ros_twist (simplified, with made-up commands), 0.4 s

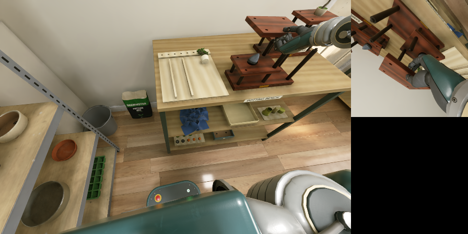R 543 -525 1072, 100 -8 6, 6 0 -100, 10, tips 16 48 122, 23 73 125, 5 72 124, -10 43 56, -22 42 51. Base. Camera 119 -20 1300, 52 -10 -85, -20 -98 0

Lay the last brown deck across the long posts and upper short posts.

twist: {linear: {x: -0.067, y: -0.182, z: -0.005}, angular: {x: 0.02, y: -0.03, z: 0.00}}
gripper: {position: 0.000}
thumb: {thumb_x: 0.000, thumb_y: 0.000, thumb_z: 0.000}
index: {index_x: 0.000, index_y: 0.000, index_z: 0.000}
middle: {middle_x: 0.000, middle_y: 0.000, middle_z: 0.000}
ring: {ring_x: 0.000, ring_y: 0.000, ring_z: 0.000}
little: {little_x: 0.000, little_y: 0.000, little_z: 0.000}
cmd_vel: {linear: {x: 0.000, y: 0.000}, angular: {z: 0.000}}
